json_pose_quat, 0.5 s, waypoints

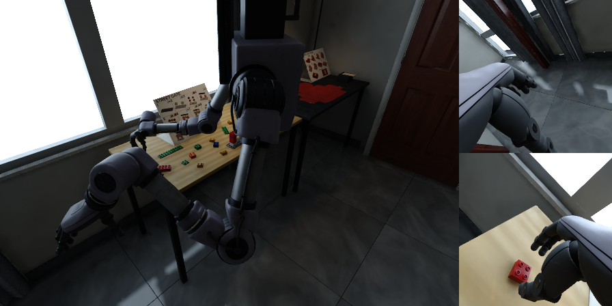R 574 -440 60, -1 0 -100, 82 -57 -1, 56, tips 15 12 124, 24 82 125, 5 83 125, -11 40 66, -27 37 60. L 460 340 288, 0 0 -100, -100 0 0, 96, tips 15 12 123, 26 -105 124, 5 -106 125, -16 -106 122, -40 -102 103. Base. Camera 149 761 789, -6 -83 -55, -100 8 -1
{"right": {"position": [0.574, -0.440, 0.060], "rotation": [0.004, -0.886, -0.463, 0.002], "gripper": 0.056, "thumb": [0.015, 0.012, 0.124], "index": [0.024, 0.082, 0.125], "middle": [0.005, 0.083, 0.125], "ring": [-0.011, 0.040, 0.066], "little": [-0.027, 0.037, 0.060]}, "left": {"position": [0.460, 0.340, 0.288], "rotation": [0.000, -0.707, 0.707, 0.000], "gripper": 0.096, "thumb": [0.015, 0.012, 0.123], "index": [0.026, -0.105, 0.124], "middle": [0.005, -0.106, 0.125], "ring": [-0.016, -0.106, 0.122], "little": [-0.040, -0.102, 0.103]}, "base": [0.000, 0.000, 0.000]}

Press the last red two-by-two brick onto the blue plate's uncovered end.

{"right": {"position": [0.574, -0.441, 0.045], "rotation": [-0.001, -0.885, -0.465, -0.001], "gripper": 0.055, "thumb": [0.015, 0.014, 0.124], "index": [0.024, 0.081, 0.125], "middle": [0.005, 0.081, 0.125], "ring": [-0.012, 0.041, 0.065], "little": [-0.027, 0.037, 0.059]}}
